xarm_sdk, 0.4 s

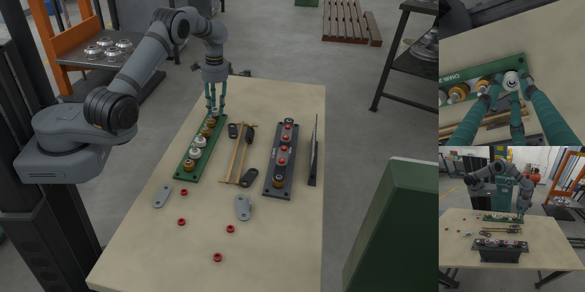R 462 377 905, 0 0 -100, -21 98 0, 36. Base. Camera 488 -710 1581, -1 78 -62, 100 0 -1
arm.set_servo_cartesian([461.8, 376.7, 905.5, 179.9, -0.2, -168.0])
arm.set_gripper_position(237)
base.move(0.0, 0.0, 0.0)

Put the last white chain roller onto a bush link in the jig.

arm.set_servo_cartesian([461.6, 376.7, 893.9, 180.0, -0.2, -168.0])
arm.set_gripper_position(217)
